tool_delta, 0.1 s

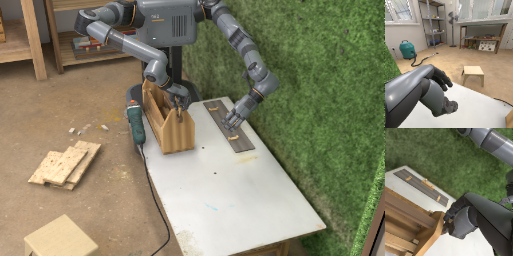R -40 1155 1730, 1 100 -1, 97 0 23, 5, tips 16 37 123, 24 55 124, 6 61 124, -14 42 57. L 153 1105 1561, -54 83 17, 38 6 92, 36, tips 17 -20 124, 26 -73 125, 6 -73 125, -15 -74 121. Base. Camera 1711, 1 59 81, 100 -1 0

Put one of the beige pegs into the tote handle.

R500500501500500500501t500499500i500501500m500501500r500500500 L500500500500500500501t500500500i500501500m500500500r500500500 B500500500
